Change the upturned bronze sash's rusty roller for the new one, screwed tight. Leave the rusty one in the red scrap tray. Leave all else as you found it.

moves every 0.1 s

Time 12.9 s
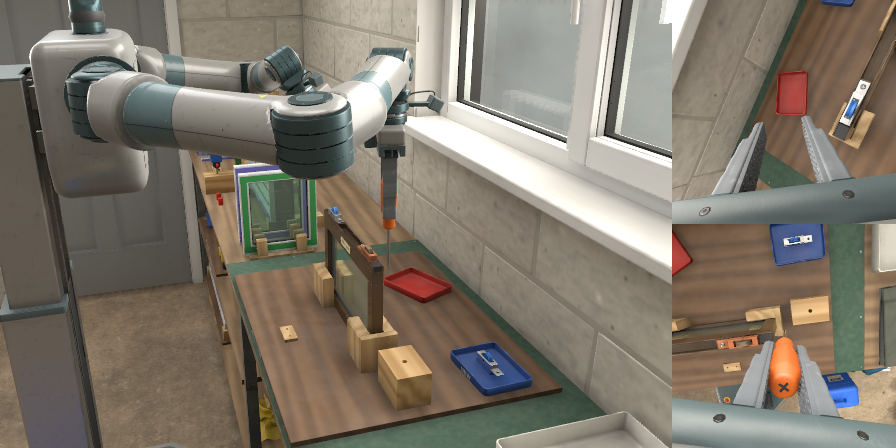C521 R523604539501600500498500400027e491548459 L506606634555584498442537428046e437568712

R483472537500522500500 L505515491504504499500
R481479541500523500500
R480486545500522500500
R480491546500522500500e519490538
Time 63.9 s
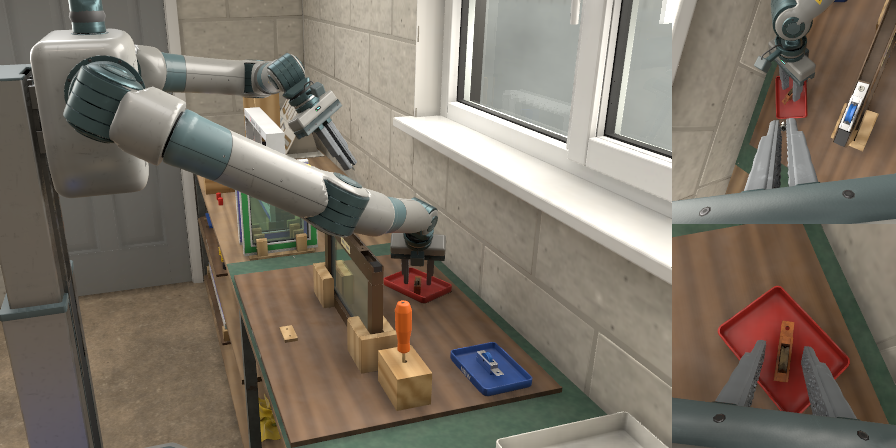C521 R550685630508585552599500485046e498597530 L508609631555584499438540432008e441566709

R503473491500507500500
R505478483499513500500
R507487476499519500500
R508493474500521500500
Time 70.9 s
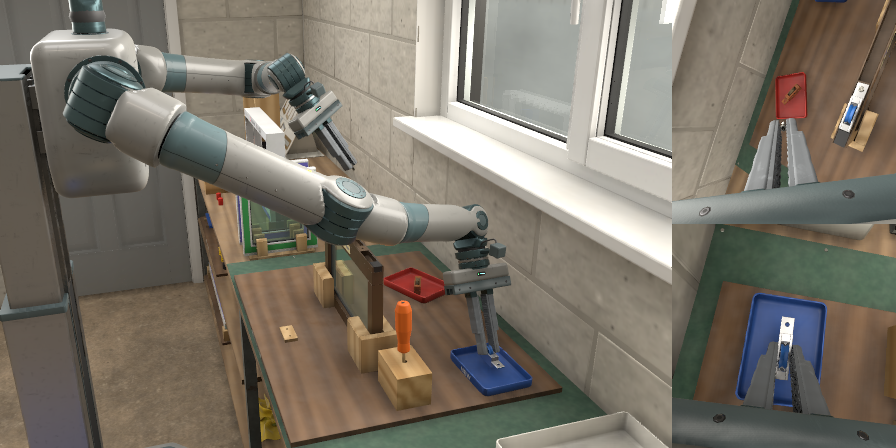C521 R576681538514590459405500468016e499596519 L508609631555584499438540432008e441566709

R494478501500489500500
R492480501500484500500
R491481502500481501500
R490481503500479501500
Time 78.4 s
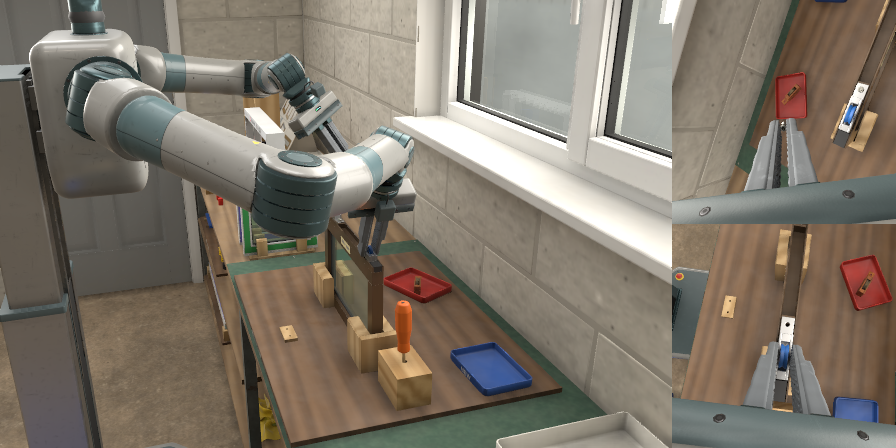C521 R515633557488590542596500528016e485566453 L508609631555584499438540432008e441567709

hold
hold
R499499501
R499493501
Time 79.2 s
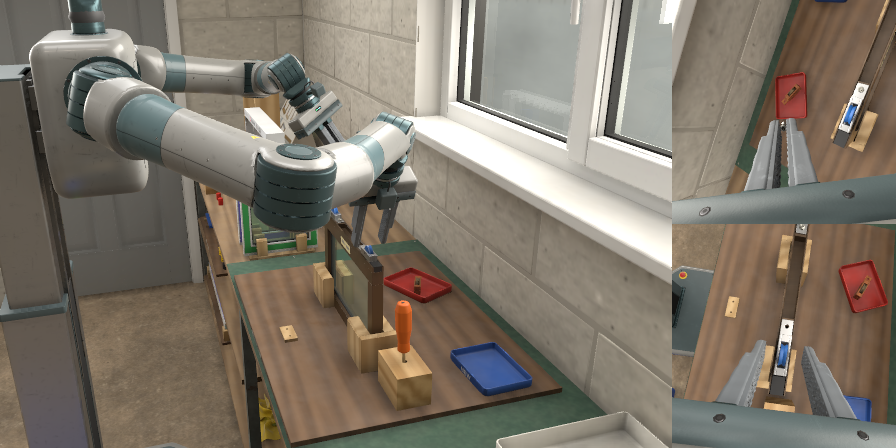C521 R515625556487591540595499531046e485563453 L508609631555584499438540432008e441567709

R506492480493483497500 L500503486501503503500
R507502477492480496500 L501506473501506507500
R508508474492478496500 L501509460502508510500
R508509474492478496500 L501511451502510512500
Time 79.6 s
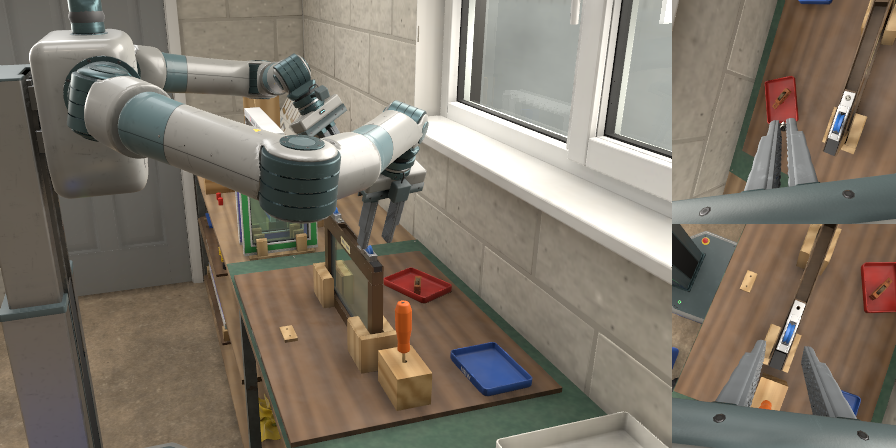C521 R518625548483594529585499552046e487561454 L509611623549587497431536437008e447566703

R509508474493478495500e506495507 L501512445502511514500
R509507475493479494500 L502513443502511514500
R509507475493479493500 L502513442502511515500
R509508475493479493500 L501513442503512514500
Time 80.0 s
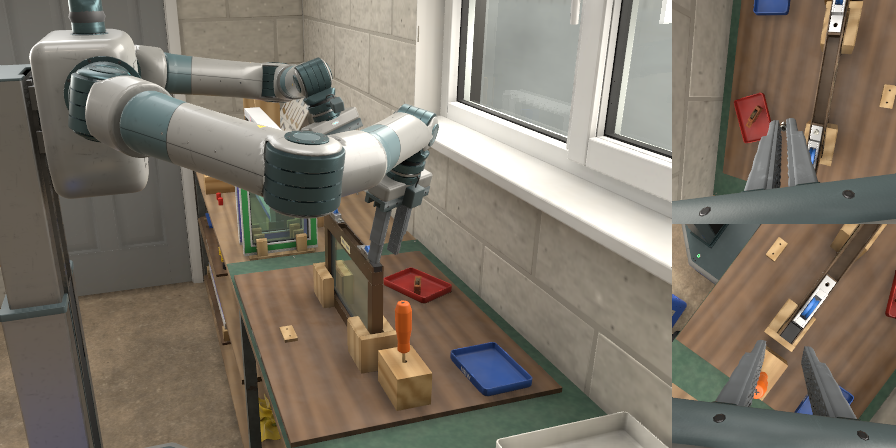C521 R522628539483597517568499573046e488560455 L510616603532595495418524448008e460566685

R510507475494478493500 L501513442504512514500
R510507476495478493500 L501512443504512514500
R510507476496479492500 L502512444505511514500
R510507477496479492500 L501511448504511512500
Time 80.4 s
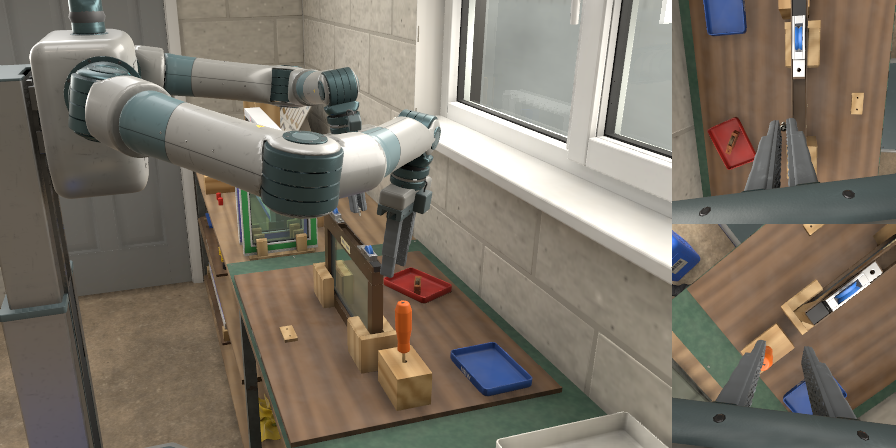C521 R526631530489599507546499589046e487560454 L511621582513599496408510461008e469565662

R510507477496479492500 L501510454504510510500
R510507479496480492500 L500508465503508508500
R509507482497483493500 L500509477502505505500
R506509488498487495500 L499510488501503503500
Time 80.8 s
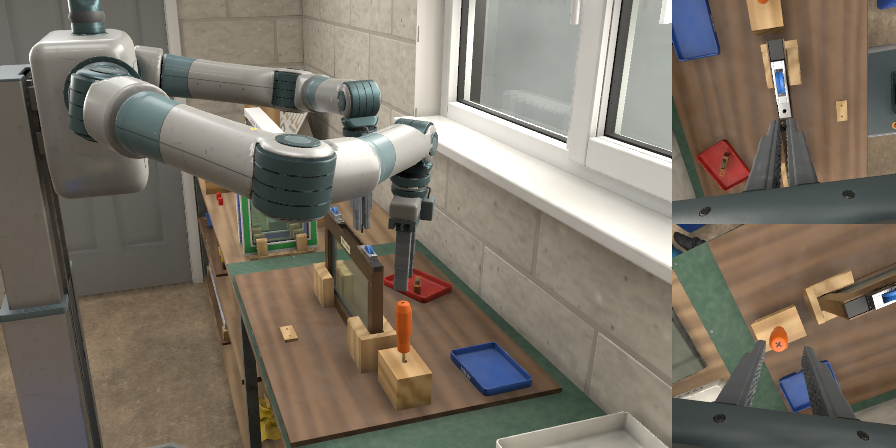C521 R530634522497600501523500597046e484560451 L512625568501600500404501471008e472564644

R502512494499493497500 L499511495
R500512498 L499508499
hold
hold
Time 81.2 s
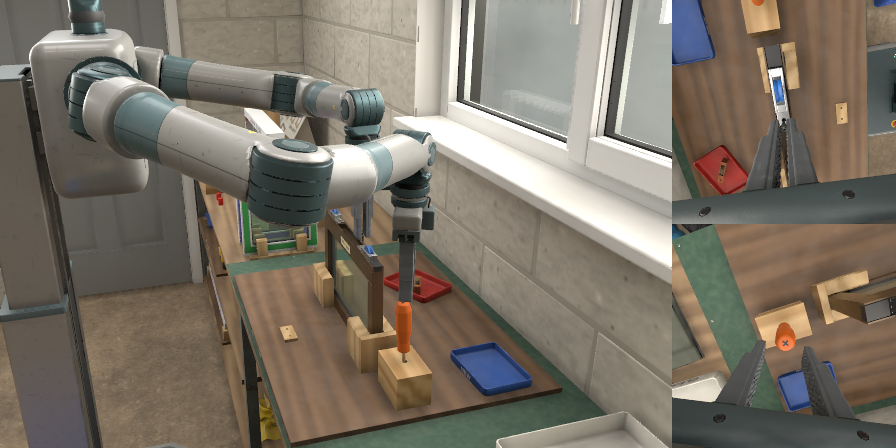C521 R531638520500600500517500599046e483561450 L512628567500600501404500473008e472566641

hold
L498499501
hold
R497504501 L498501501
R496513502 L498505501
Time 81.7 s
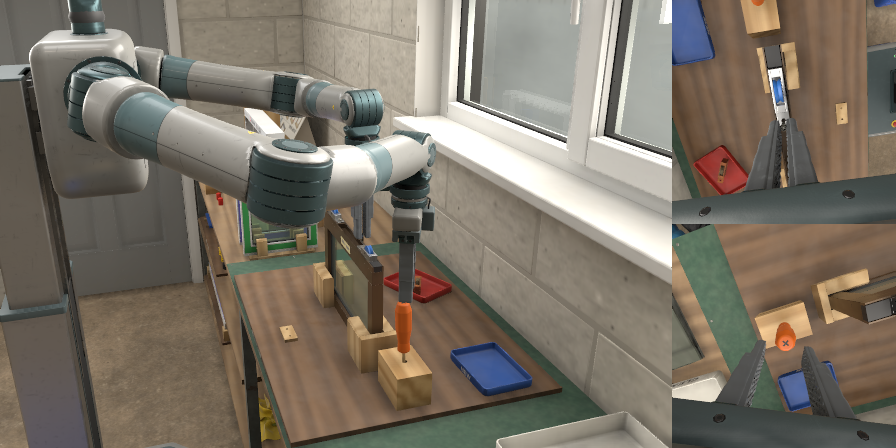C521 R531639520500600500517500598046e483561450 L512628566500600501404500473008e472566642

R495525502500499500500 L498507501499499499500
R496535501 L499507501
R498540501e502515506 L499506501
R498542501e503514507 L499506501
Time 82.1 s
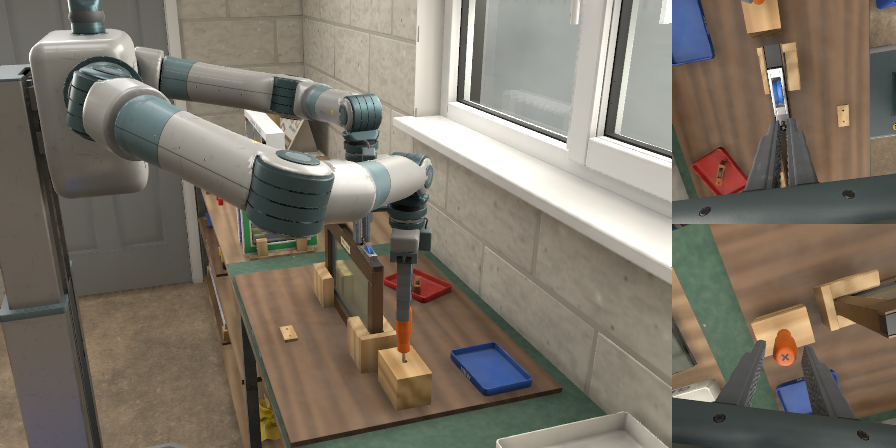C521 R530650520500600500516500599046e483566451 L512631567501600500404500472008e472568642

R498537501e503515508 L499505501
R498530500e502513506
R499519500
R499509501500500499500
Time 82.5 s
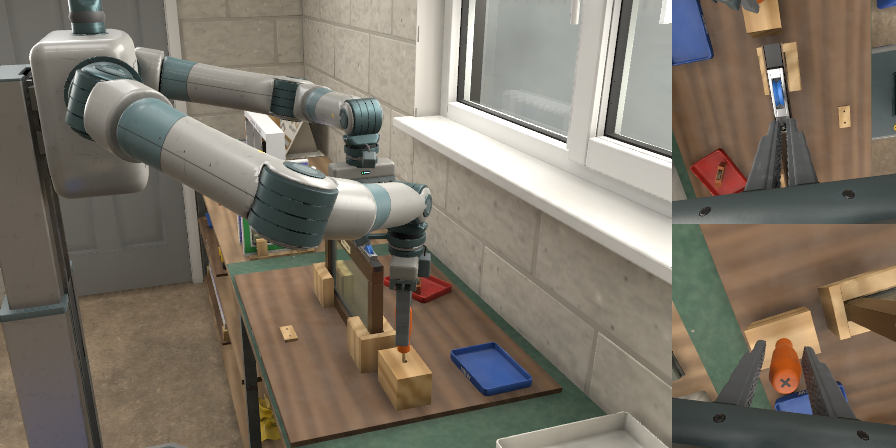C521 R530662520500600500516500599046e484570453 L512633567500600500404500472008e472569642

R499502501
hold
hold
R499498500500500500460 L498500501500500500522
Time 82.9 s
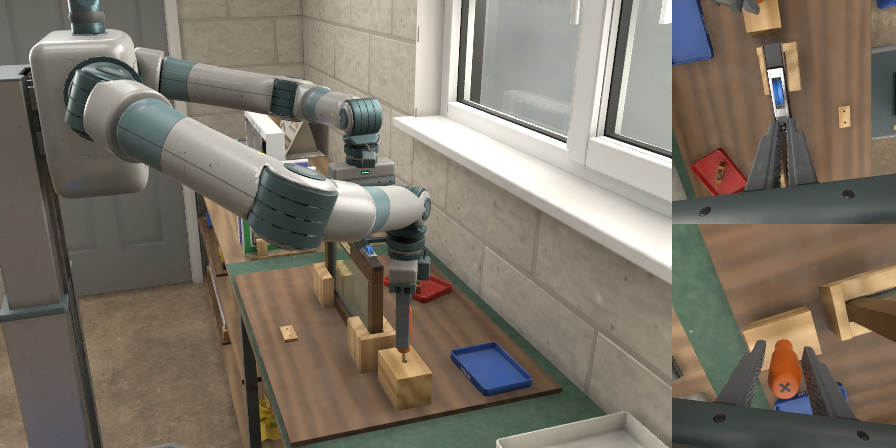C521 R530663520500600500516500599046e484570453 L512632567501600500404500472008e472569642

R499498500500500500460
R499498501500500500460
L499500501
R499498501
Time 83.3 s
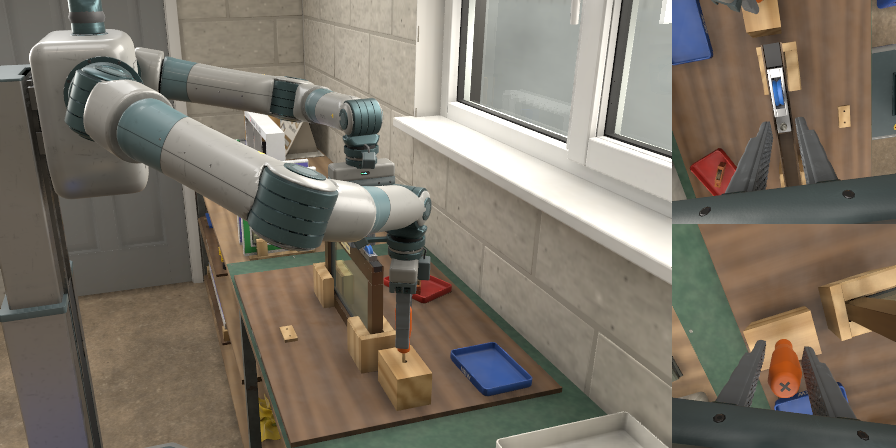C521 R530662520500600500516500599044e484570453 L512633567500600500404500472030e472569642

R499495500 L499498501
R498485500500500500470 L498488500
R498473501 L498478502
R498458501500498500500 L497470513499498497500
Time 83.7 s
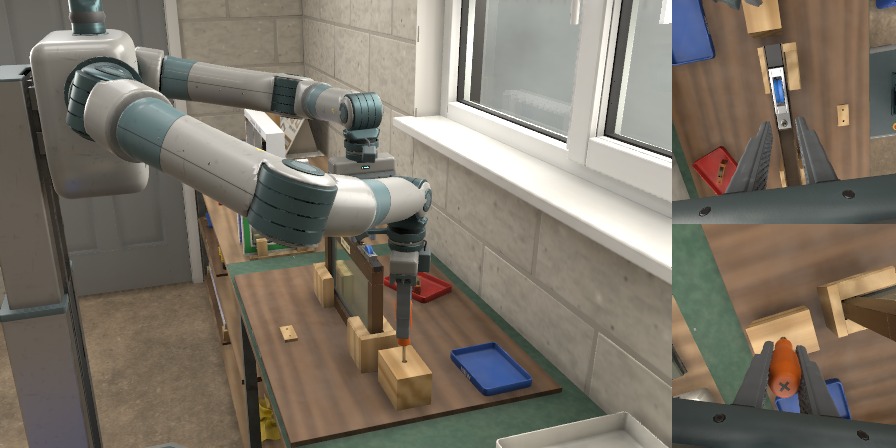C521 R530657520500600500516500599027e484569452 L512629567501600500404501472030e472567642

R498447501500496500500 L497469527498495494500
R498438502500493500500 L496474544496491491500
R497435506499491501500 L495481555496489489500
R494435513499489501500 L495487560495488488500
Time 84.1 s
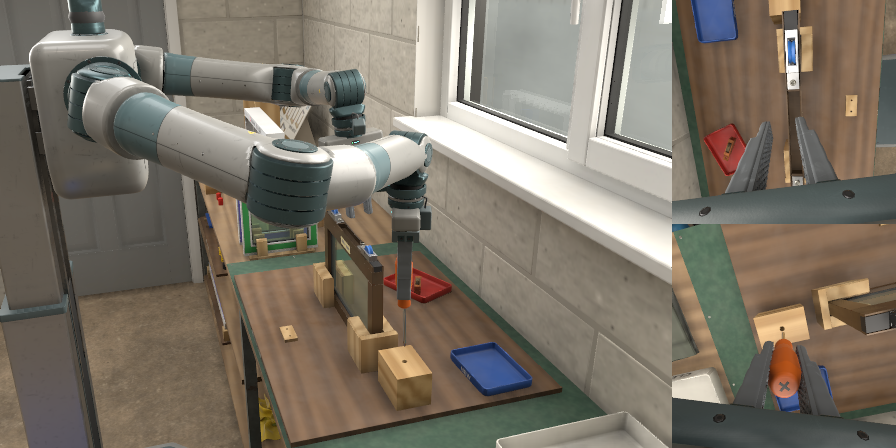C521 R530636521500600500508500600027e483561450 L511620582513599497408510461030e470563659

R491438520500489501500 L495488561495488488500
R487441528500489501500e515478516 L495488561496487488500
R485444533500489501500e518478521 L495488561496487488500e471506560
R484446537500489501500e520478525 L495488561497488487500
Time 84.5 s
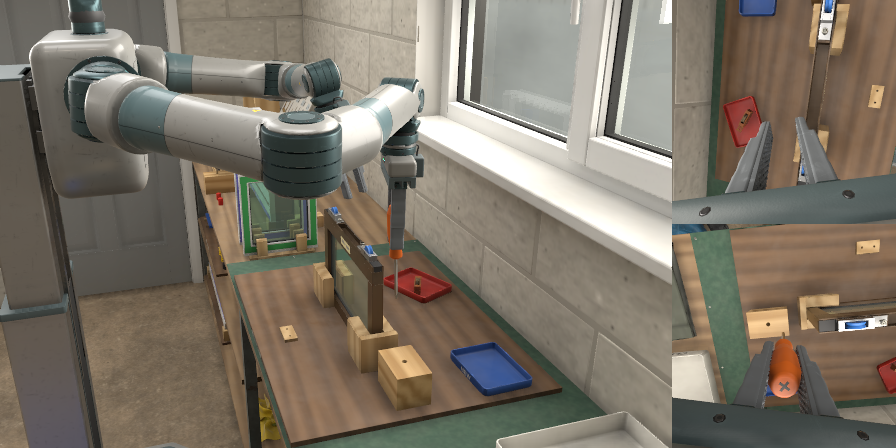C521 R526615531499600500494500600027e487553454 L510616604529596494418521447030e461564683

R483449539500489501500 L495488562498488487500
R482454544500489501500 L495487563499488486500
R480462549499489501500 L495488562499487487500
R478473554499489501500 L496488559499488487500
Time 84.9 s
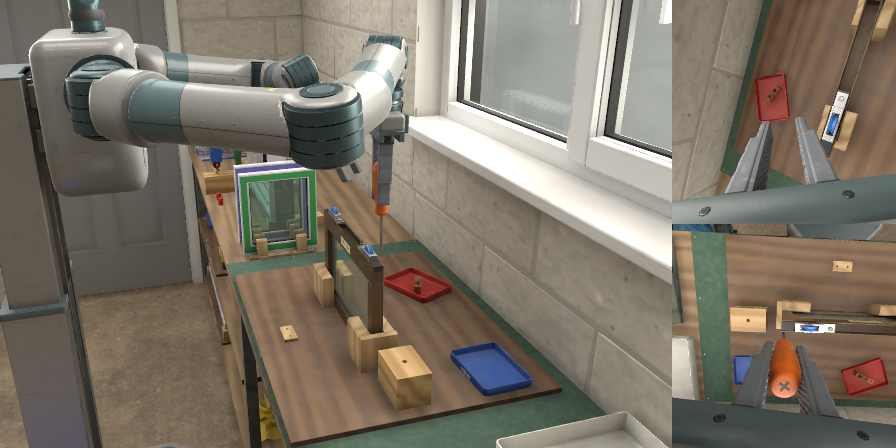C521 R519600547498600499480500598027e495546465 L508612626545589498432533435030e448565702

R477483556500490501500 L496489554499489489500
R478492552500491501500e521493546 L496491544500491491500
R482497543500493501500 L496493533500493493500
R488504526 L497496518
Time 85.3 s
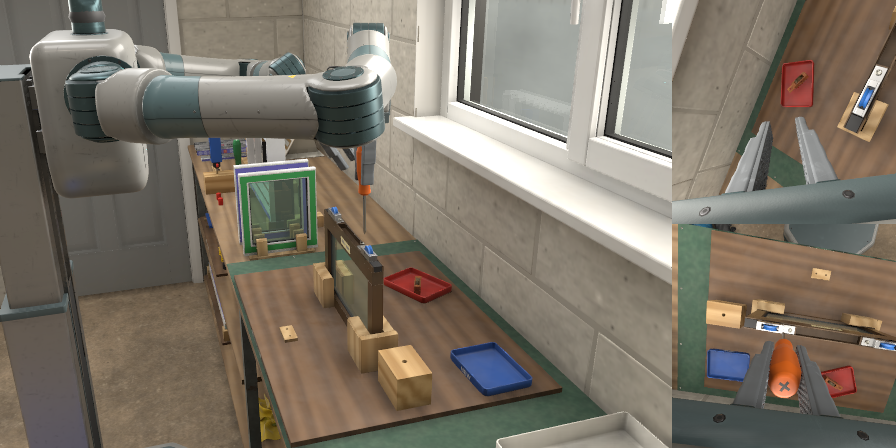C521 R512597564497600498470501595027e503543481 L507609641555584503443539428030e436566714

R493509512501498500500 L499497508
R497509502501499500500
hold
hold
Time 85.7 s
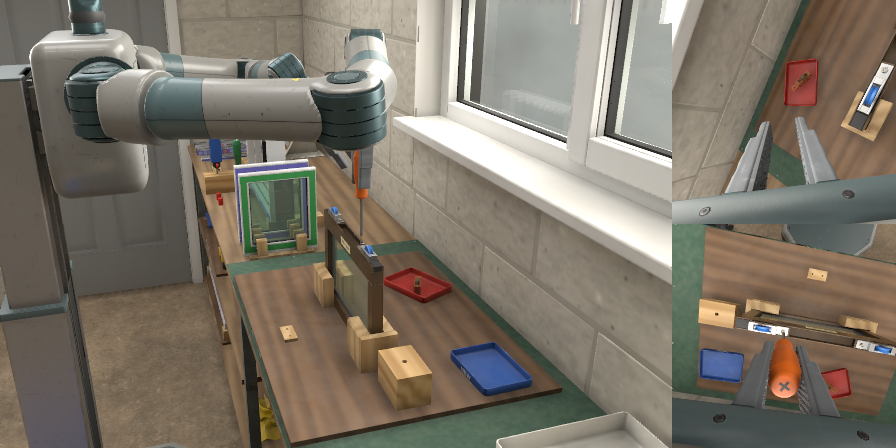C521 R512600566497600499469500595027e504545483 L507609642555583503444540428030e434566715

hold
hold
R500503500
R501507500
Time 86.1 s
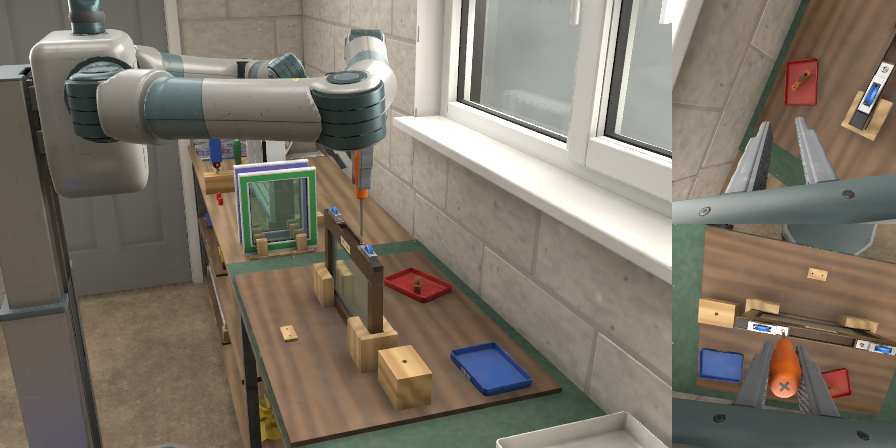C521 R512601566497600499469500595027e504545483 L507609642555583503444540428030e434566715

R500509500501500500500
R500508500
R499507500
R498506500
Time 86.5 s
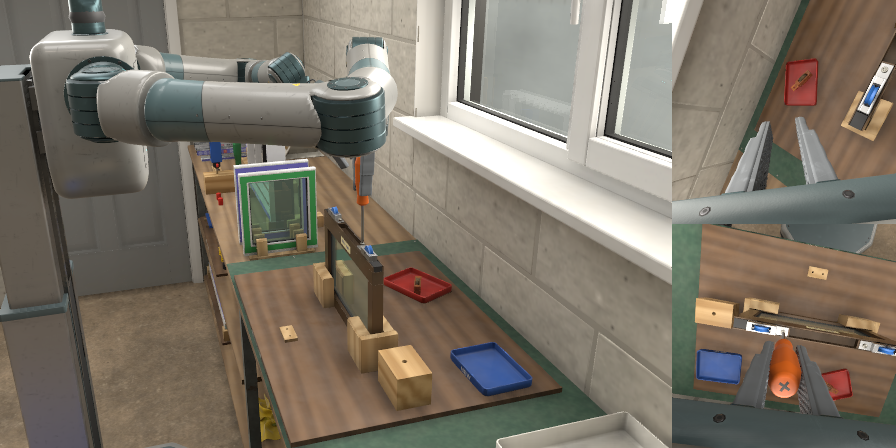C521 R512604566497600499469500595027e503547483 L507609642555583503444540428030e434566715

R498504500
hold
hold
hold
R499503500500523500500
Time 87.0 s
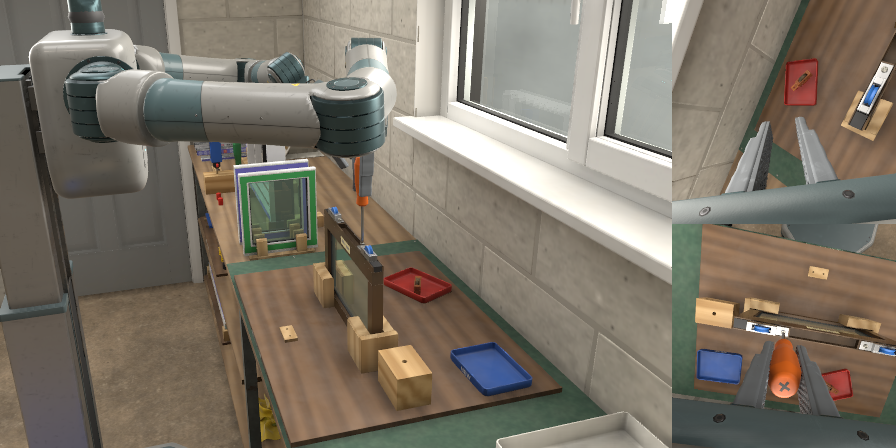C521 R512604566497600499469500595027e503547483 L507609642555583503444540428030e435566715

R499503501500547500500
R499503501500563500500
R499503500501567500500e498498496
R499503500501568500500
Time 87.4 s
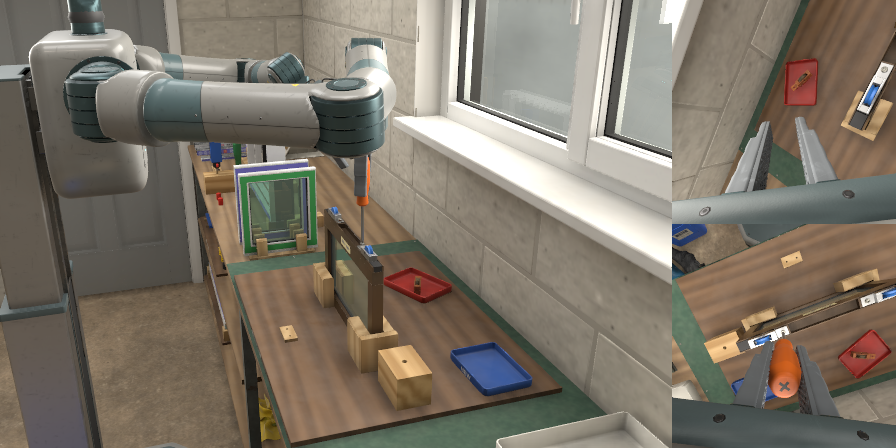C521 R512604566497600501532500595027e503547482 L507609642555583503444540428030e435566715

R499503500501569500500
R499503501501569500500
R499503501501569500500
R500503501501568500500
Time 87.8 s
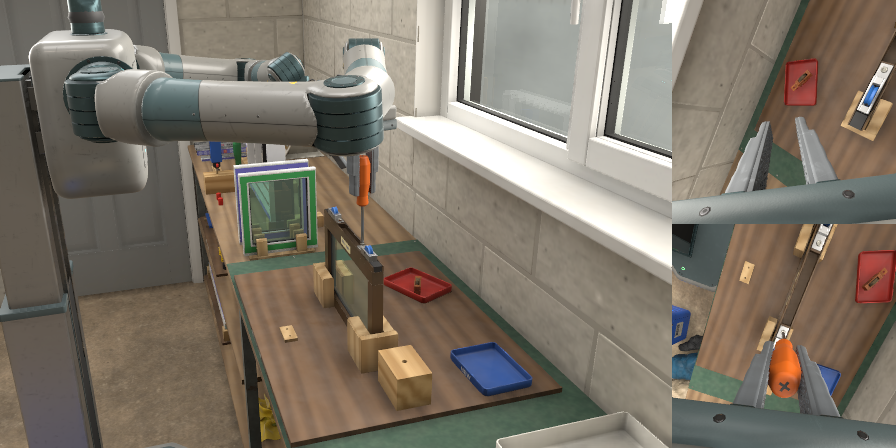C521 R512604566500600503592499540027e503546481 L507609642555583503444540428030e435566715

R500503500501568500500e500499501
R499503500501569500500
R499503500501569499500
R499503500500569499500e501498502
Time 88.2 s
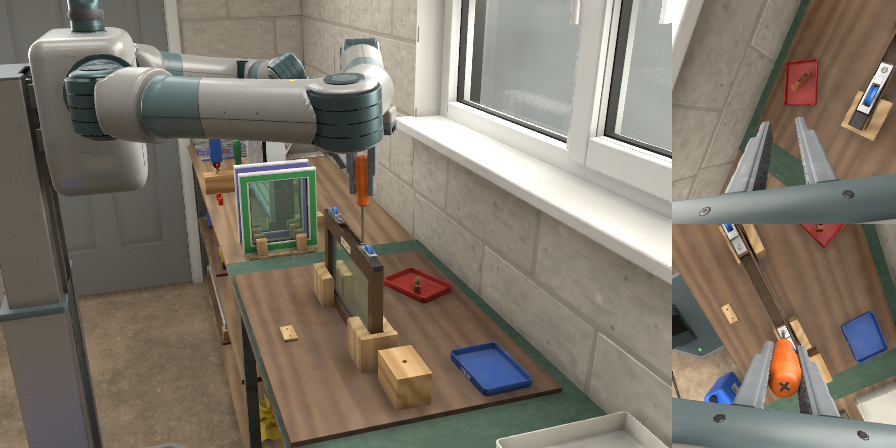C521 R512604566502600502591499459027e503545481 L507609642555583503444540428030e434566715

R499503500500568500500
R500503500501568500500 L499499500
R500503500501569500500
R499503499500569499500e502499505
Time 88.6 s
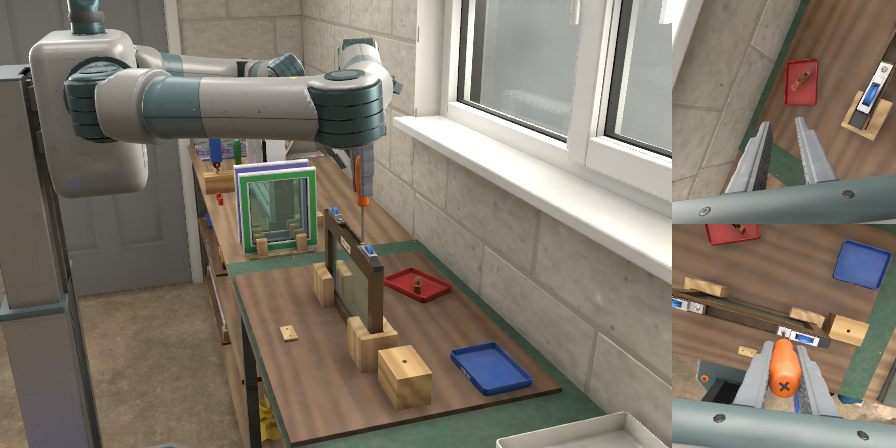C521 R513604566503600500531499405027e503544482 L507609642555583503444540428030e434566715

R498503499500569499500
R498503499500569499500
R499503499500569500500e501498503
R499503499500568500500
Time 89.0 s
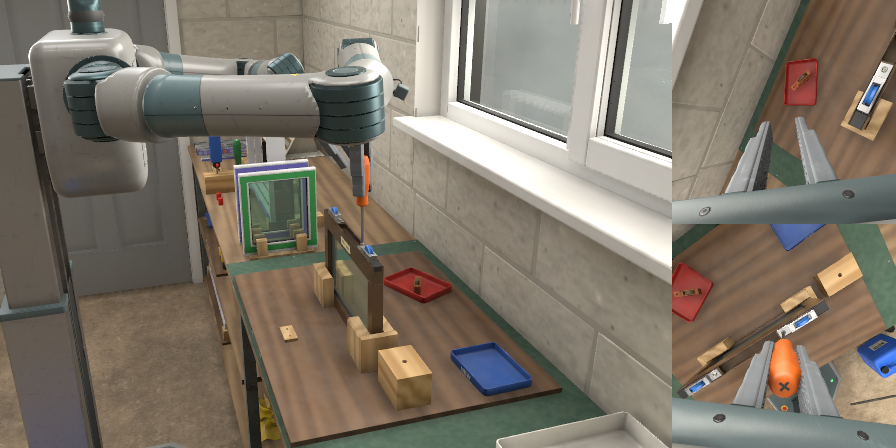C521 R512604566503600498449499414027e503543483 L507609642555583503444540428030e434566715

R499502499500565500500
R498498500500548500500
R499494500500525500500
R499493500500489500500
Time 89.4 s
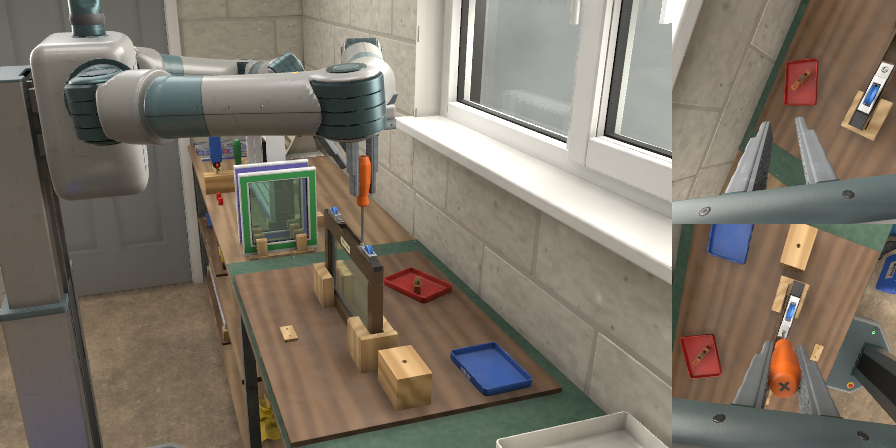C521 R513604566501600496409499458027e503542484 L507609642555584503444540428030e435567715

R499493500500459500500
R498497500500440500500
R499499500500434500500e500502499
R499500500500433500500
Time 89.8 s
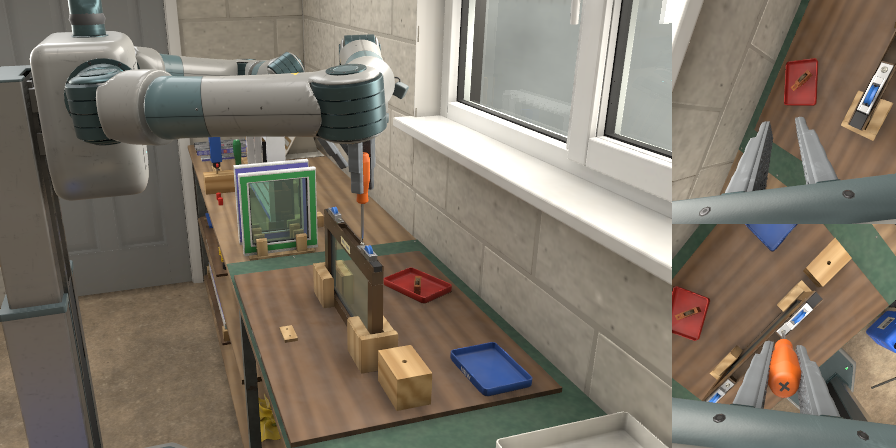C521 R513603566502600497449499414027e503543483 L507609642555583503444540428030e435566715

R499499500500433500500
R498500500501432500500
R499499501501432500500
R499500501500432500500e499504496
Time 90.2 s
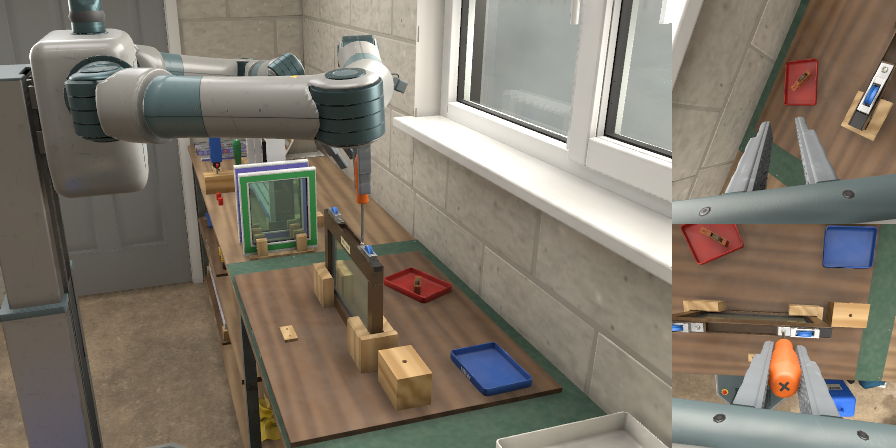C521 R513603566503600500529499404027e503544482 L507609642555583503444540428030e434566715

R499500501500432500500
R499500500500432500500
R498499500500432500500
R498499500500432500500
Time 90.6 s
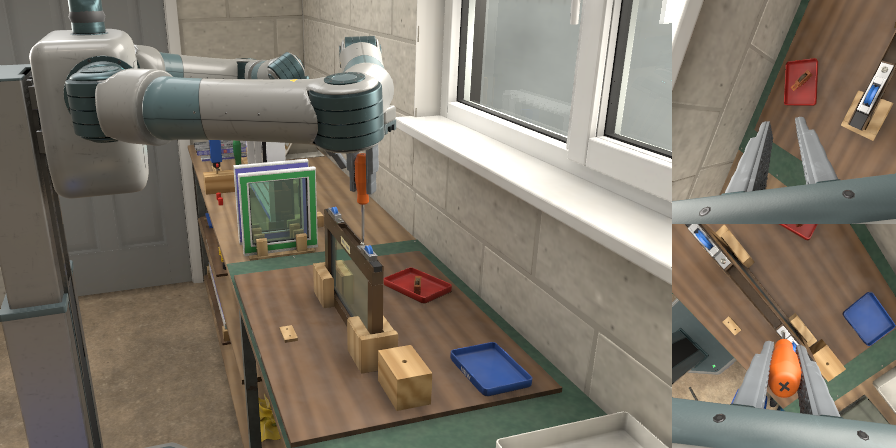C521 R513603566502600503590499457027e502545481 L507609642555583503444540428030e434566715

R498499500500432500500e500501500
R498499500500432500500
R498499500500432500500
R498499500500432500500
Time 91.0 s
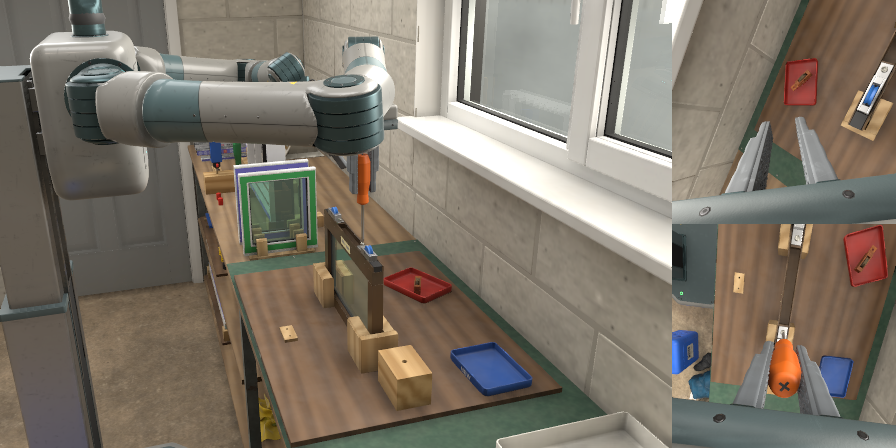C521 R512603566499600503592499538027e502546480 L507609642555583503444540428030e435567715

R498500500500432500500
R498500500500432500500e502502504
R498500499500432500500
R498500499500432500500
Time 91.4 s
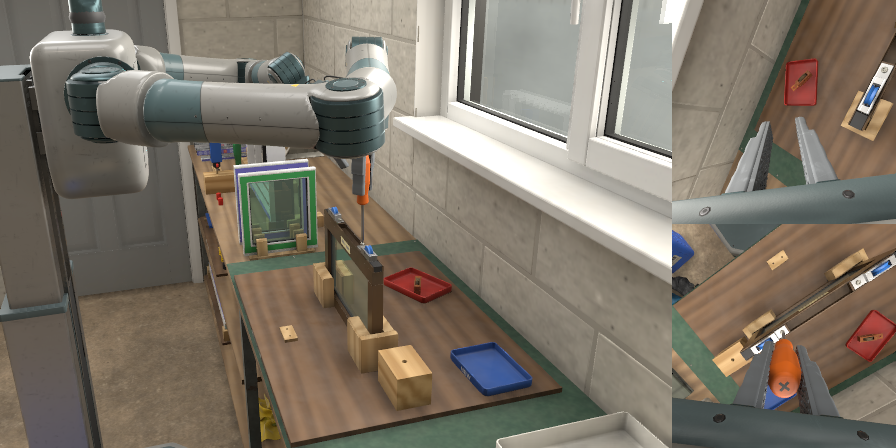C521 R512603566497600502533499594027e503547482 L507609642555583503444540428030e435566715

R498501499500435500500
R499502500500447499500
R499504500500463500500
R499504500500480500500
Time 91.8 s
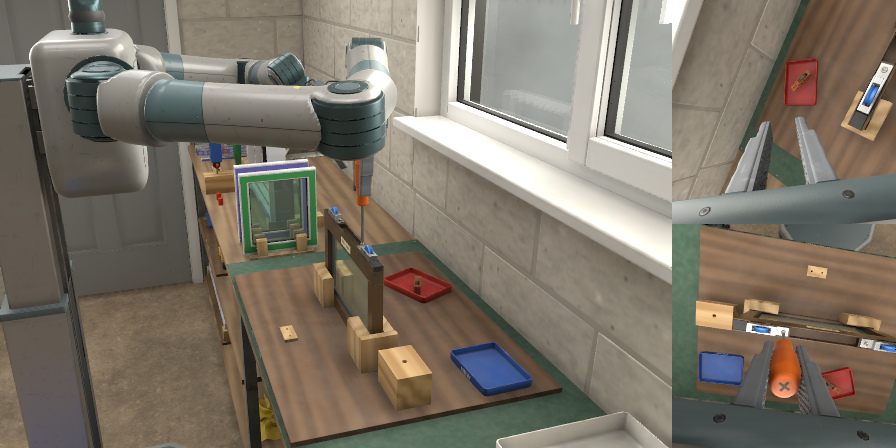C521 R512604566497600499467500594027e503549483 L507609642555583503444540428030e434566715

R499504500500491500500
hold
hold
hold
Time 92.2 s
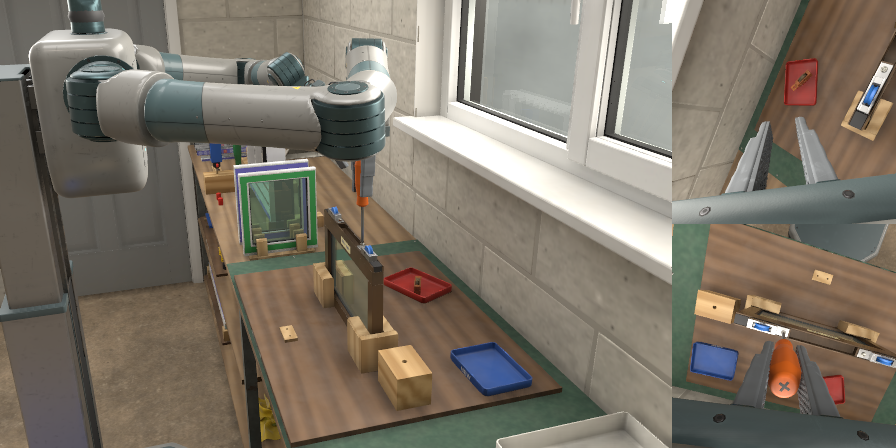C521 R512604566497600499460500591027e504549483 L507609642555583503444540428030e434566715

R499503500501524500500
R499503501501547500500e499500497
R499503501501564500500
R499503501500568499500
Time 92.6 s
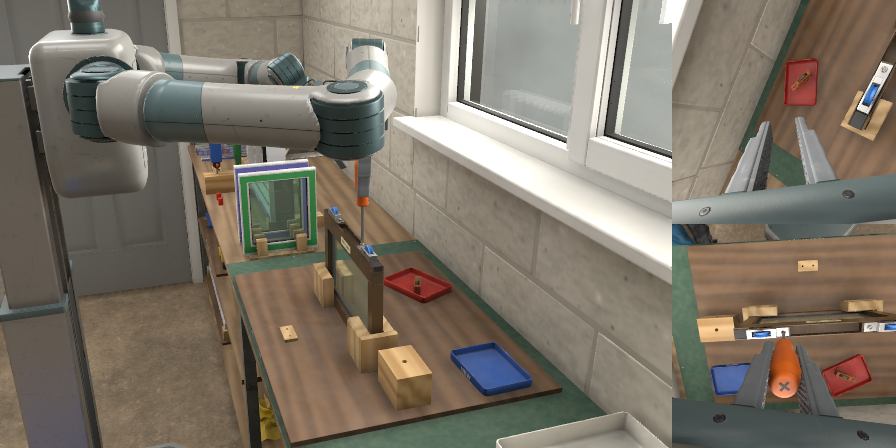C521 R512604566497600500492500600027e503548483 L507609642555583503444540428030e434566715

R499503501500569499500
R499503501501569500500
R500503500501569500500e499500495
R500503500501569499500
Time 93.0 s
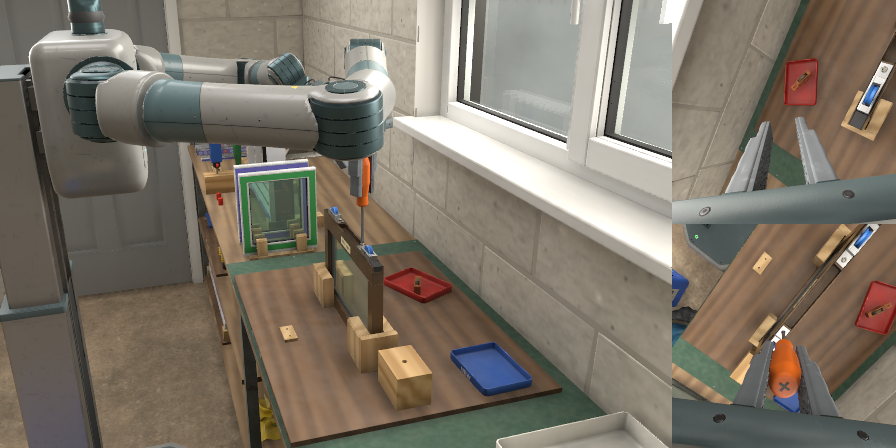C521 R512604566498600502575500566027e503548481 L507609642555583503444540428030e434566715

R500503500501569499500
R499503500500570499500
R500503500500570500500e500498500
R500503500500569500500
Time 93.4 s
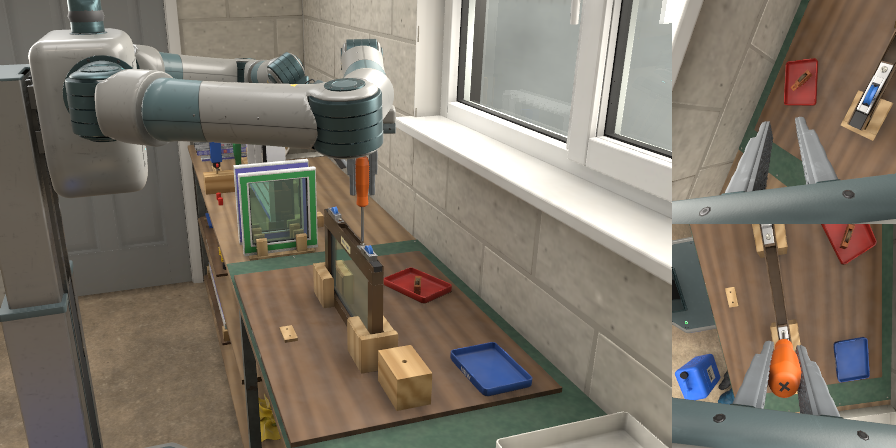C521 R512604566501600502599499488027e503547481 L507609642555583503444540428030e434566715

R500503499501569499500
R499503499500569499500
R499503499500570499500
R499503499500570500500e502499505
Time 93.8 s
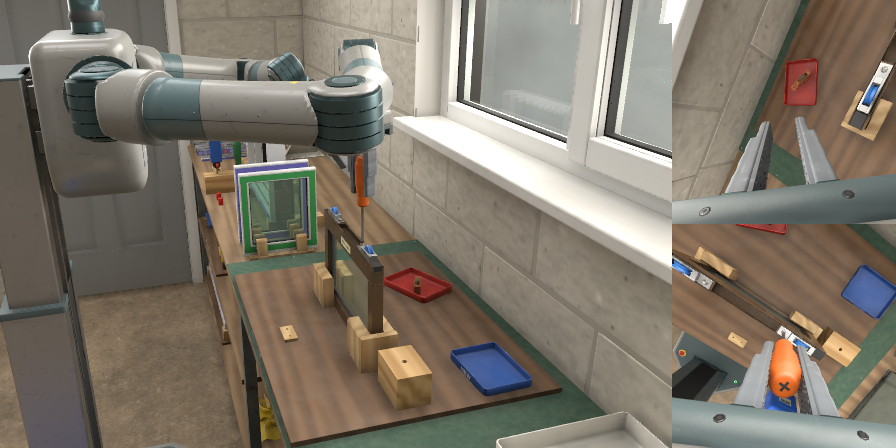C521 R513604566503600501558499419027e503546482 L507609642555583503444540428030e434566715

R499503499500569499500
R499503499500569499500
R499503499500569499500e501499504
R499503499500570500500
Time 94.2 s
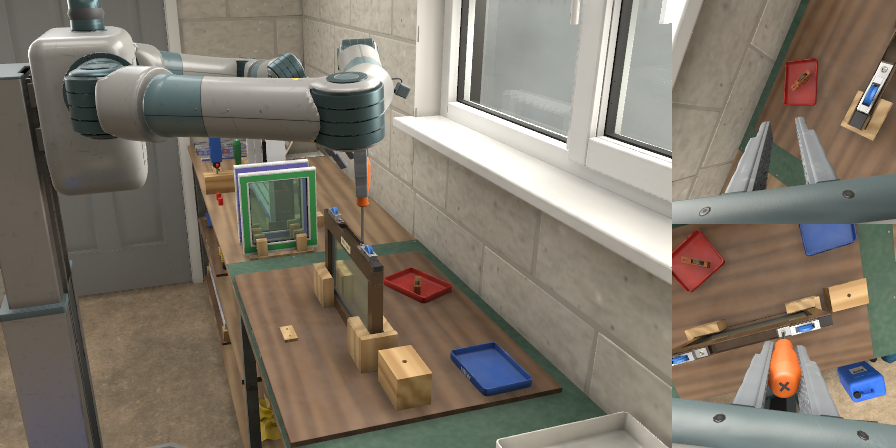C521 R513604566503600498479499402027e503545483 L507609642555583503444540428030e434566715

R499503499500570500500
R498502499500566500500
R498498499500549499500
R498494499500525499500
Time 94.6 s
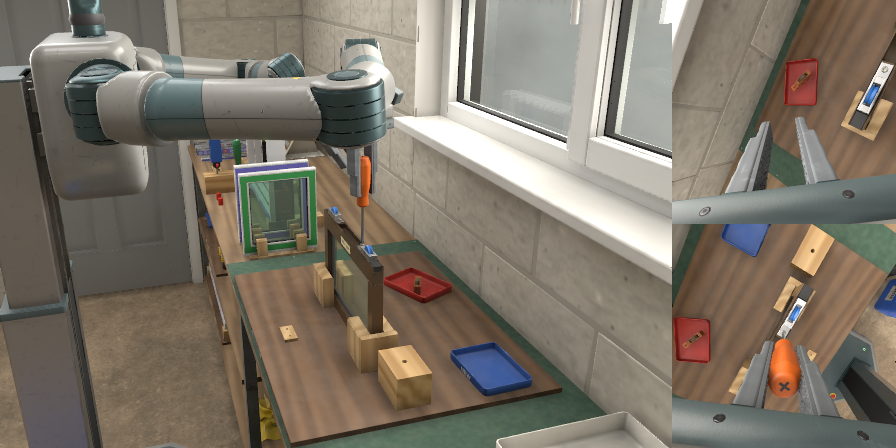C521 R513604566501600497417499445027e504545484 L507609642555583503444540428030e435567715

R499493500500490500500
R499493500500459500500e500498499
R499497501500440500500e500501499
R499499500500434500500
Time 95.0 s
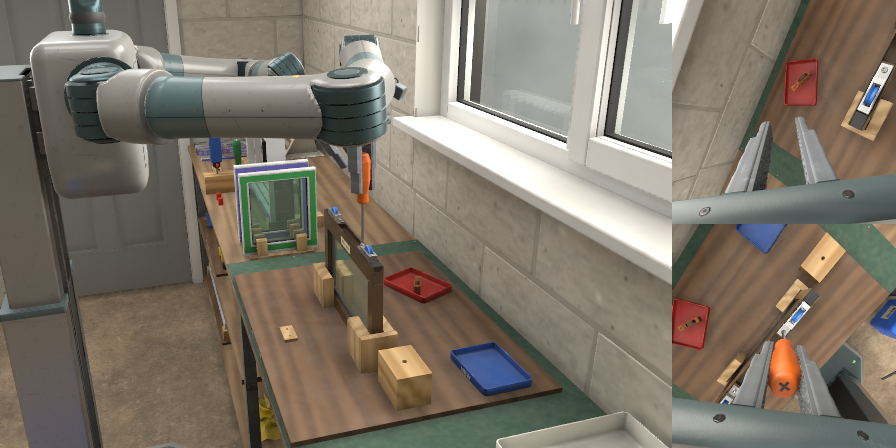C521 R513603566502600497440499420027e504544484 L507609642555583503444540428030e435566715

R499500500500433500500
R499500500500433500500e499504497
R499500501500432500500
R499500500500432500500
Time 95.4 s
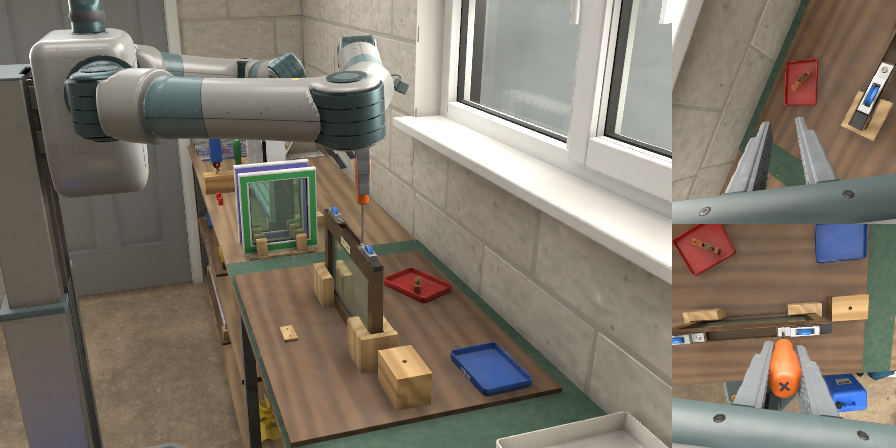C521 R513603566504600500518499402027e503545482 L507609642555583503444540428030e434566715

R498499500500432500500
R498499500500432500500e499503498
R498499501500432500500
R498500501500432500500
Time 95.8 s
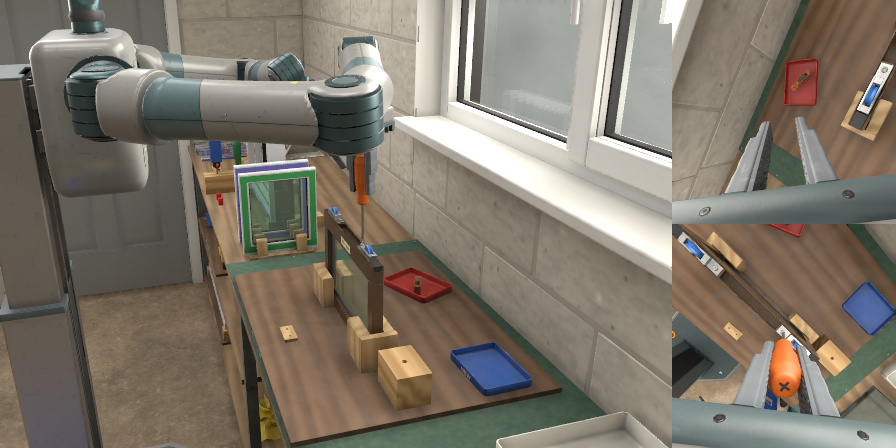C521 R513603566503600502585499447027e503546481 L507609642555583503444540428030e434566715

R498499501500432500500
R498500500500432500500
R498500500500432500500e502503502
R498500500500432500500
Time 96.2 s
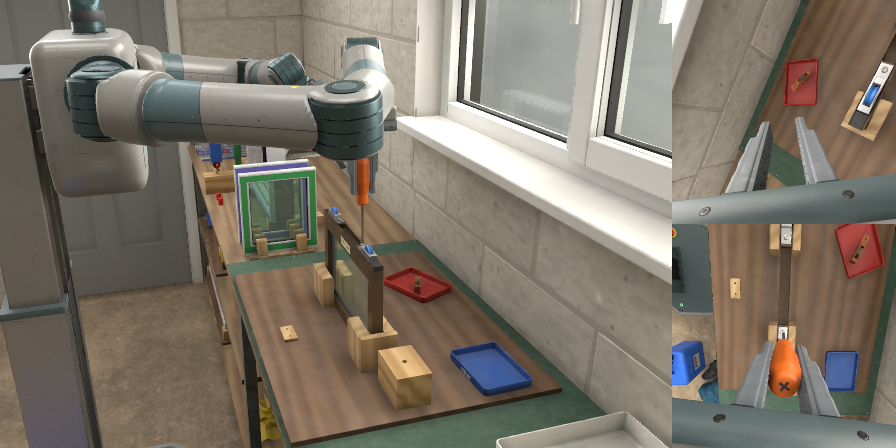C521 R512604566500600503596499528027e502548480 L507609642555583503444540428030e434566715

R498499500500432500500
R498499500499432500500
R499499499499432500500e503500506
R499500499499432500500
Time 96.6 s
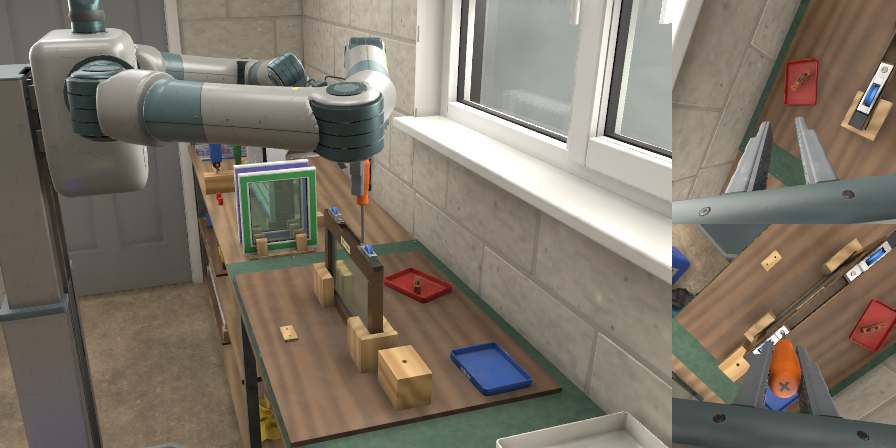C521 R512604566498600502544499590027e503549482 L507609642555583503444540428030e434566715

R499499499500432500500
R498499499500435500500
R498502499500447500500
R498505499500462500500
